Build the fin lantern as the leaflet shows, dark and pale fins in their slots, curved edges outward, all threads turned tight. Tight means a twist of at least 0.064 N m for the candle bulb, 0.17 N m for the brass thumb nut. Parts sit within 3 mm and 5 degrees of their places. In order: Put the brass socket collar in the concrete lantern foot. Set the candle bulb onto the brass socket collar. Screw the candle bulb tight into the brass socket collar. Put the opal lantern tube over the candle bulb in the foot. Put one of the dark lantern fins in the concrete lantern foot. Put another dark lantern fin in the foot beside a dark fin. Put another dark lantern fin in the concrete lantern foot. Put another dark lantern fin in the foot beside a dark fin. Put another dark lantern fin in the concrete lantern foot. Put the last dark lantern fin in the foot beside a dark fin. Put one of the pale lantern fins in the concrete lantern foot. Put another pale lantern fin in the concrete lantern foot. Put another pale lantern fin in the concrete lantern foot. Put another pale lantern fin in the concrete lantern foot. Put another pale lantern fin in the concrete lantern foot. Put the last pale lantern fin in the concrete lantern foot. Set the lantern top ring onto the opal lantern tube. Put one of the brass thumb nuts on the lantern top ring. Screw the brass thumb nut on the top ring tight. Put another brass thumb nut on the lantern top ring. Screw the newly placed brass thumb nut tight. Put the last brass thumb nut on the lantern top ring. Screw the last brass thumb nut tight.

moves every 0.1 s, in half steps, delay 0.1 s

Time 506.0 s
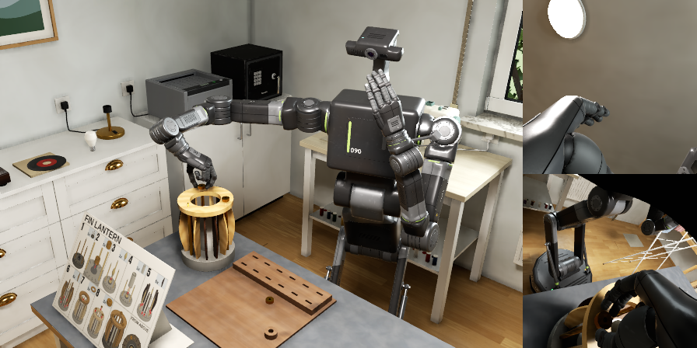C527 R446703640500600500600500498021t515529625i524566625m506564626r490540566l478539559e459660701 L578610608466448578521576561096t515512623i521394624m504394625r487393622l472396602e621727601

Rt500502500i500496500m500494500
Rt500499499i500495500m500499499
Rt501505499i499499500m500497499
Rt501512497i499498499m500495497r500500498l501500499
Rt502516496i499496498m499493497r500500497l501500497
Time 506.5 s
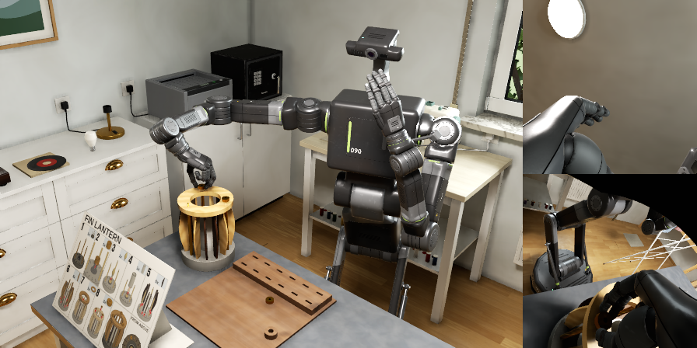C527 R446703640500600500600500498018t515530625i524564625m507562626r490540566l479539559e459660701 L578610608466448578521576561096t515512623i521394624m504394625r487393622l472396602e621727601

R502498499500516500500t501512497i499496499m499494498
R504498501501548502500r500500497
R504498501501580502500m500494498r500500497l500500498
R504498501500606500500l500500498
R504498499498620501500t502513496i499495498m500494497r500500497l500501498e543472600
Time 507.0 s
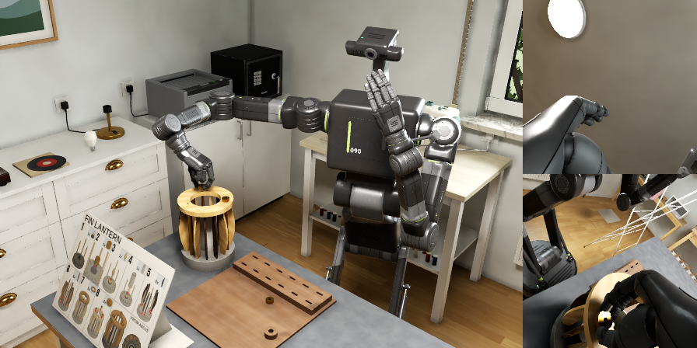C527 R446703640499600501592501460017t514531624i524563625m506562626r490540561l479540555e461657708 L578610608466448578521576561096t515512623i521394624m504394625r487393622l472396602e620727601

R504498499498626501500t502514496m500493497r500501497l501501498
R504498499498622501500t502516495i499494498l500501498
R504498499498612501500r500501498l500501498
R503498497498600501500r500501498
R503498497498590501500
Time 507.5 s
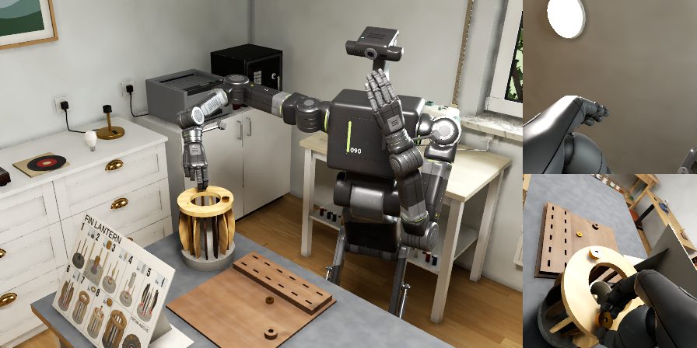C527 R446703640500600501513501401016t514531624i523563625m506562625r490541558l478541552e473649730 L578610608466448578521576561096t515512623i521394624m504394625r487393622l472396602e621727601

R504498494498580501500e527444518
R504498494498576501500r499501499l500501499
R504498494500572500500
R502498495500572500500
R502498493501574502500
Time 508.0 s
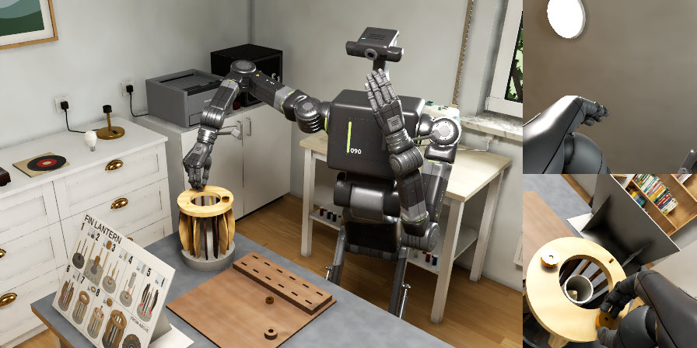C527 R447703640501600500447501415016t513531624i523563625m506562626r490542556l478542551e479638734 L578610608466448578521576561096t515512623i521394624m504394625r487393622l472396602e621727600

R502498493501578502500
R502498493501592502500
R500498494501604502500
R500498494501602502500t504515496r500501500
R500498494501586502500t503511497i500496499m500494498
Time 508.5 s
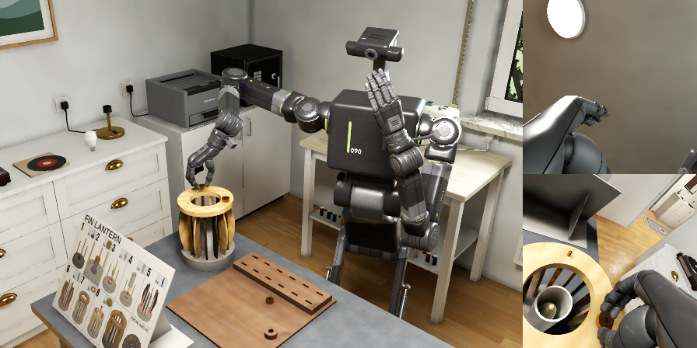C527 R447703640501600500403501478016t513531624i523563625m506562626r490542556l478542551e471642726 L578610608466448578521576561096t515512623i521394624m504394625r487393622l472396602e621727600

R500496494501552502500t501504499i500499499m500498499
Rt500499500i500501500m500501500r500499500
Ri500502500m500501500
Rt501499500i500503501m500502500
Rt501499500i500503500m500502500
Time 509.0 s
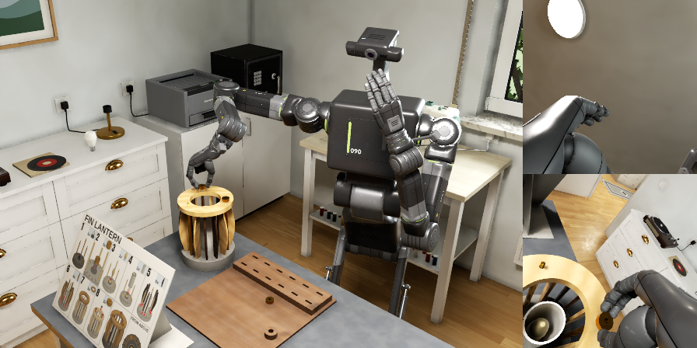C527 R447703640500600500400500509020t512529625i524564625m506564626r490542556l478542551e464651716 L578610608466448578521576561096t515512623i521394624m504394625r487393622l472396602e621727600

Rt502495499i500506500m500507499r500500501l500499501
Rt502494500r500498503l501498504
Rt502495500r500499506l500499503
Rt501498500r500499504l501498505
R502498499500496500500t501500500r500500503l500500503
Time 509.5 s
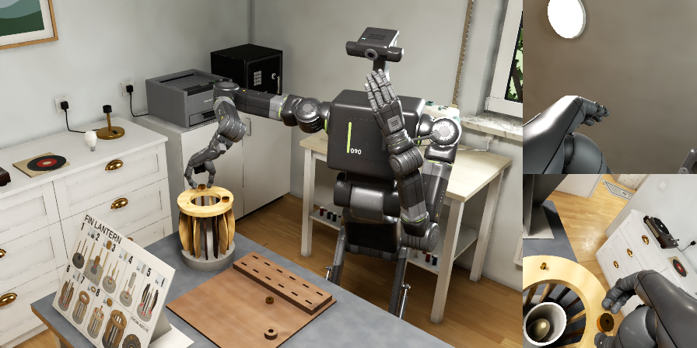C527 R446703639500600500400500508033t514523624i524570625m506571625r490540560l478541554e464651716 L578610608466448578521576561096t515512623i521394624m504394625r487393622l472396602e621727600

R502498499500470500500r500500502l500500503
R502500499500438500500r500500502l500500502
R503498501500410500500r500500502e555436574
R504496501500394500500r500500502
R504496501500400500500r500500502l500500501
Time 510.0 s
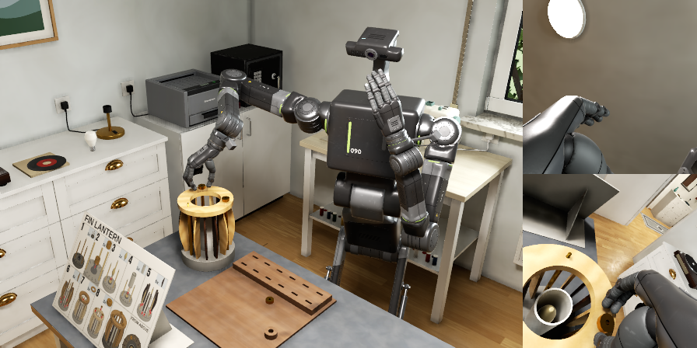C527 R446703639500600501407501462033t515523624i524570625m506571625r490540564l478540558e470643725 L578610608466448578521576561096t515512623i521394624m504394625r487393622l472396602e620727600

R503498501498414501500r500500502
R501498497497426499500
R499496498498428501500l501499501
R499496498498430501500
R499498498500432500500
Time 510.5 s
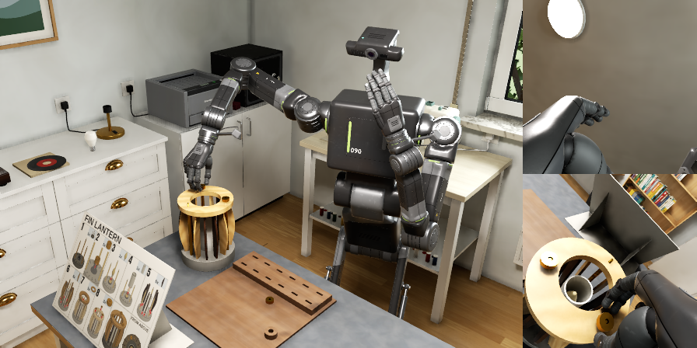C527 R447703640500600501455501411033t515523624i524570625m506571625r490540566l478539559e479635733 L578610608466448578521576561096t515512623i521394624m504394625r487393622l472396602e620727601

R501498497500430500500
R501498497500420500500
R501498497500408500500
R501498497500398500500
R503498497500388500500
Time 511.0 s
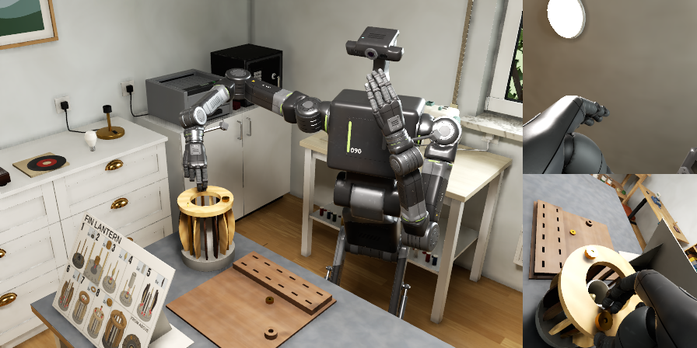C527 R446703640500600501523501403032t515523624i524570625m506571625r490540566l479539560e474644731 L578610608466448578521576561096t515512623i521394624m504394625r487393622l472396602e621727601

R503498497500378500500
R501498497502374499500
R499500498502378499500
R502500499502394499500
R502498499503418501500t500504500i500497500m500497500
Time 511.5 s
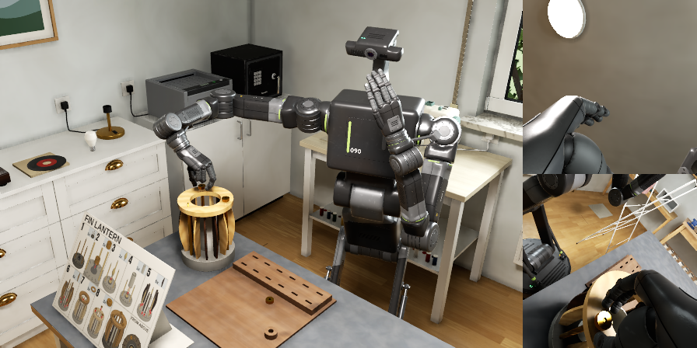C527 R446703639500600499595499470032t515523624i524570625m506571625r490540566l479539560e462657711 L578610608466448578521576561096t515512623i521394624m504394625r487393622l472396602e621727601

R503498501503454501500t500505500i500496500m500496500
Rm500496500
Rt500504500i500496500m500496500
Rt500504500i500496500m500496500
Rt500504500m500496500
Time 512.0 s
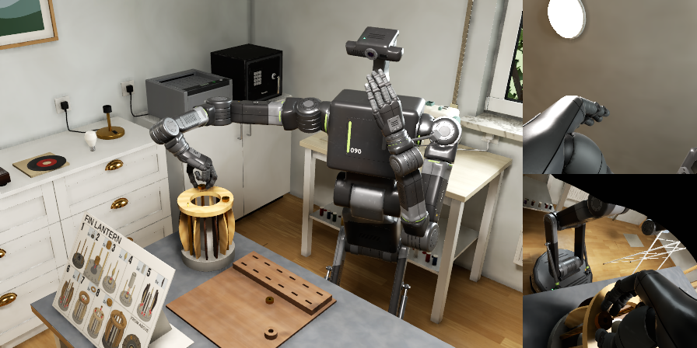C527 R446703640500600500600500498022t515528624i524566625m506566625r490540566l479539560e459660701 L578610608466448578521576561096t515512623i521394624m504394625r487393622l472396602e621727601

R502498499t500499500i500496500m500496500
Ri500501500m500496500
Rt501503499i499500500m500499500
Rt501509498i499498499m500498499r500500499l500500499
Rt501513497i499495499m500497498r500500497l500500497
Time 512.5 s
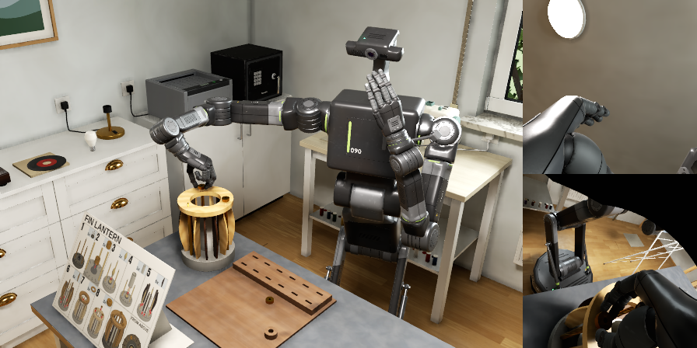C527 R446703640500600500600500498020t515528624i523564625m506563625r490540566l479539560e459661701 L578610608466448578521576561096t515512623i521394624m504394625r487393622l472396602e621727601

Rt501509498i500496499l501500497
R502498499500510500500t501509498i500496499m500496498r500500497
R504498499500538500500i500495499m499495498r500500497l501501497
R504498501501570502500
R504498501501600502500t502509498i499496499r500500497
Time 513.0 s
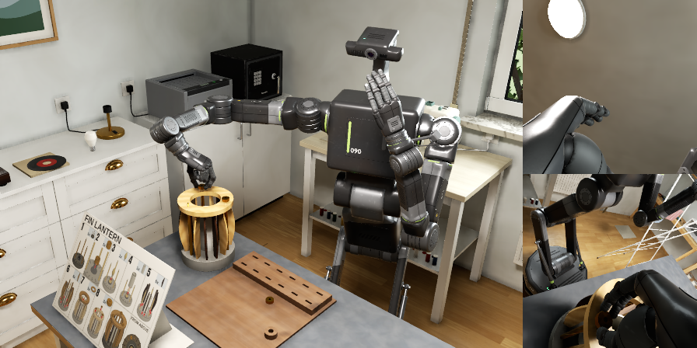C527 R446703640500600500598500481017t514530624i524563625m506562625r490540562l479540555e459660704 L578610608466448578521576561096t515512623i521394624m504394625r487393622l472396602e621727601

R504498501498616501500t502510498r500500497l500500498e543454600
R504498499498624501500t502512497i499496499l500500498
R504498499498624501500t503514496i499495498r500501497l500500498
R504498499498614501500m500495498l500501498
R503498497498606501500t503514496i499494498
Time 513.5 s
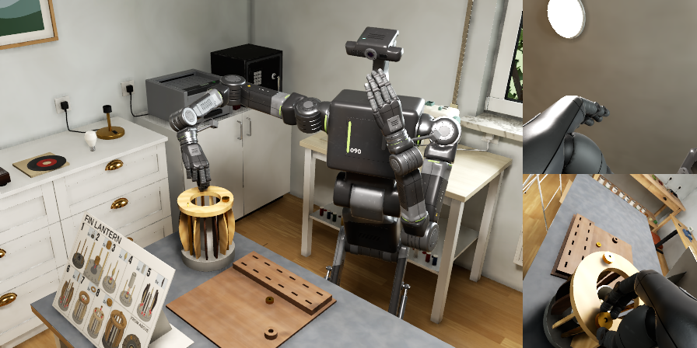C527 R446703640499600501536501407017t514530624i523563625m506562625r490540558l479540552e470649726 L578610608466448578521576561096t515512623i521394624m504394625r487393622l472396602e620727600

R502496495498592501500r500501499
R503496497498580501500l500501499e529450517
R502498495498570501500
R504498494498568501500r499502499
R504498494500566500500e502480493
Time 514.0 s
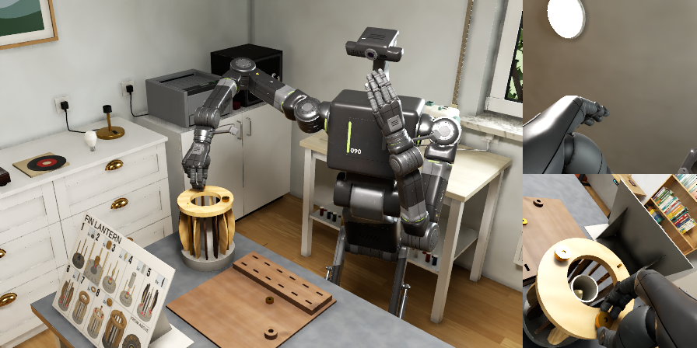C527 R446703640500600501458501409016t514531624i523563625m506562625r490542556l478542551e479633733 L578610608466448578521576561096t515512623i521394624m504394625r487393622l472396602e621727600

R504498494500568500500
R502498493501570502500e481520488
R502498493501578502500
R502498493501594502500
R500498494501604502500
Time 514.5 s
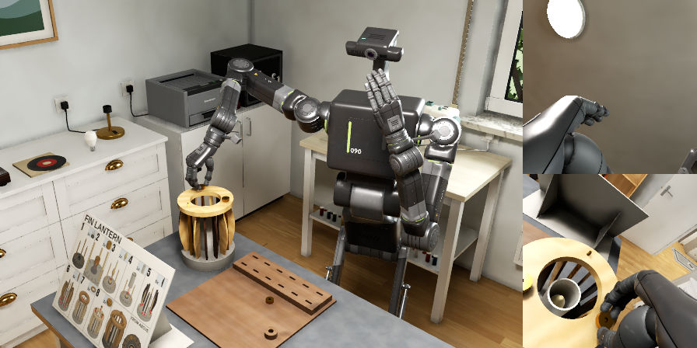C527 R447703640501600500415501447016t513531624i523563625m506562625r490543556l478542551e476635730 L578610609466448578521577561096t515512623i521394624m504394625r487393622l472396602e621727600

R500496494501600502500
R500496494501580502500
R500496494501546502500
hold
hold
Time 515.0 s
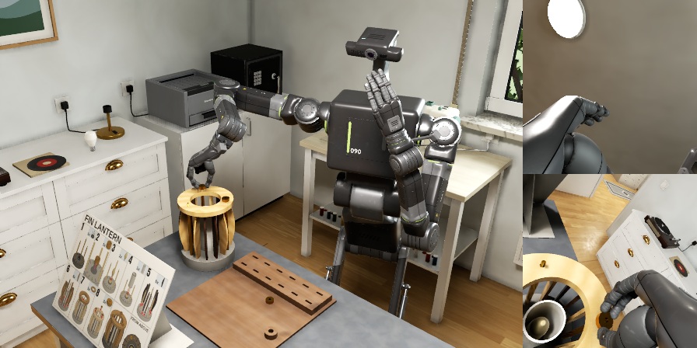C527 R447703640500600500400500509016t513531624i523563625m506562625r490543556l478542551e464650716 L578610608466448578521576561096t515512623i521394624m504394625r487393622l472396602e621727600

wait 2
Rt503508498i499496499m500497499
Rt501501500i500499500m500499500
Rt500499500i500501500m500501500
Rt500499500i500502500m500502500
Rt500499500i500502500m500502500
Rt501498500i500503500m500503500
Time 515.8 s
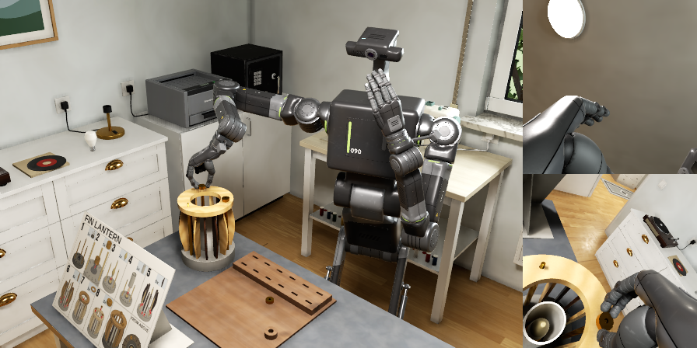C527 R447703639500600500400500509021t512528624i523564625m506564625r490543556l478542551e464650716 L578610608466448578521576561096t515512623i521394624m504394625r487393622l472396602e621727600

Rt501494500i500505500m500505500r500499502l500499502
Rt502494500r500499504l500499503
Rt502497500m500504500r500497505l501498506
Rr500499506l500499503
R502498499500488500500
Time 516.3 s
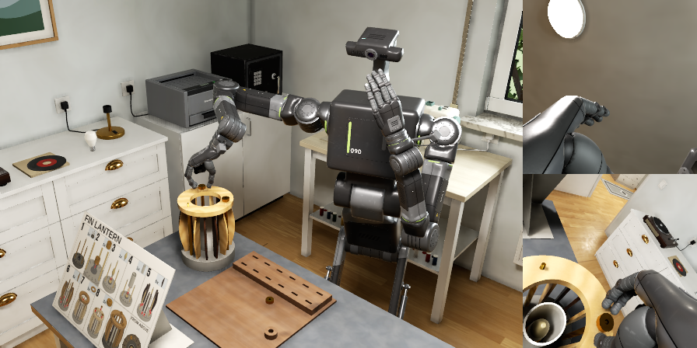C527 R446703639500600500400500509032t515523624i523570625m506570625r490540561l478540556e464650715 L578610608466448578521576561096t515512623i521394624m504394625r487393622l472396602e621727600

R502498499500458500500m501500500r500501504l500500502
R503498501500428500500r500500502e546436565
R503498503500404500500i500501500r500500502
R503496501500396500500l500500502
R503496501500406500500e553440543
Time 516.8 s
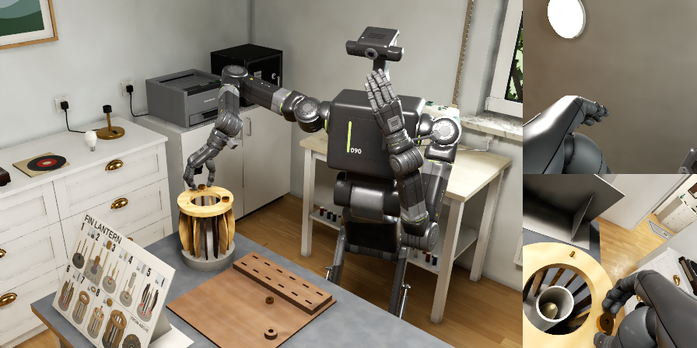C527 R447703640500600501414501449032t515523624i523570625m507570625r490541565l478540558e474637729 L578610608466448578521576561096t515512623i521394624m504394625r487393622l472396602e620727601

R501496497498420501500l501500501
R501498497497428499500l501500501
R499498496497430499500
R497496499498432501500l500499501e498528511
R499496498498432501500e486568513
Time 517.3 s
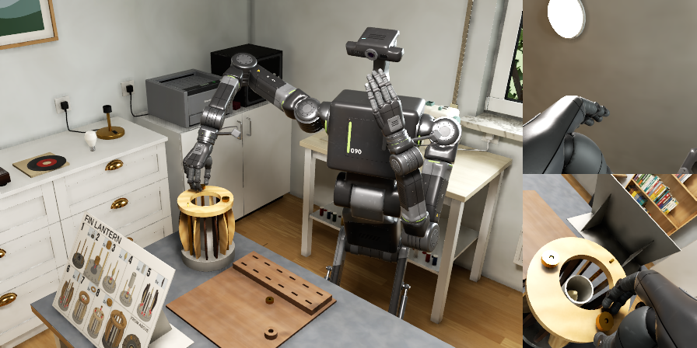C527 R446703640500600501457501410032t515523624i523571625m507570625r490541566l479540559e480631732 L578610608466448578521576561096t515512623i521394624m504394625r487393622l472396602e621727600

R501498497498430501500e479580505
R503500497500420500500
R503498497502410499500
R502498495500398500500
R502498495500386500500
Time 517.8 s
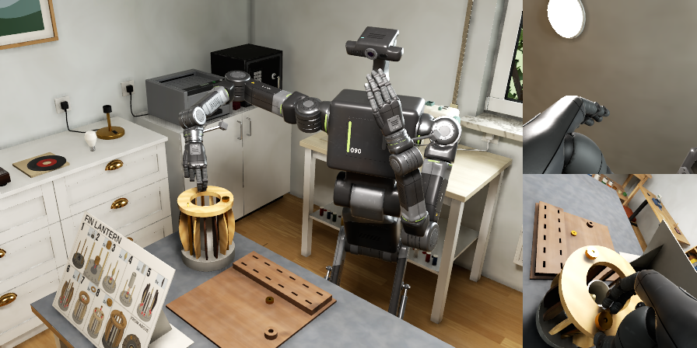C527 R446703640500600500525500403032t515523624i523571625m507570625r490541566l478539560e474646731 L578610608466448578521576561096t515512623i521394624m504394625r487393622l472396602e621727601

R501498497500378500500
R501498497501376502500
R501500497503382501500
R502500499503396501500
R502498499503422501500
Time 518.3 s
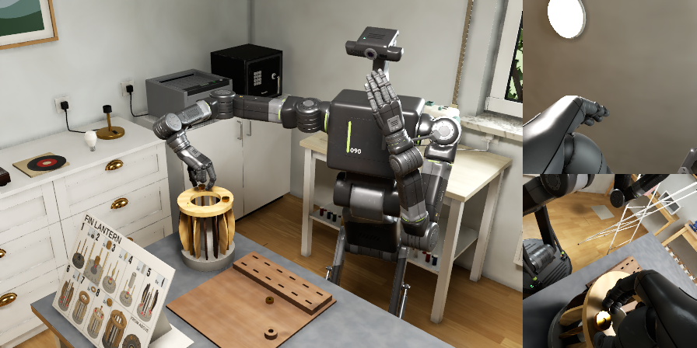C527 R446703639500600499596500472032t515523624i523571625m507570625r490541566l478539560e462657710 L578610608466448578521576561096t515512623i521394624m504394625r487393622l472396602e621727601

R503498501503458501500
hold
hold
hold
hold
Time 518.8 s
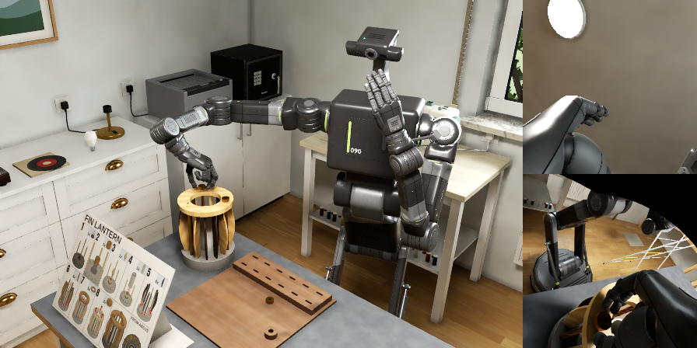C527 R446703640500600500600500498032t515523624i523571625m507570625r490541566l478539560e459660701 L578610608466448578521576561096t515512623i521394624m504394625r487393622l472396602e621727601

hold
hold
R503500501
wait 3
R504498499
R504500499t500503500i500498500m500498500
Rt500505500i500493500m500492500
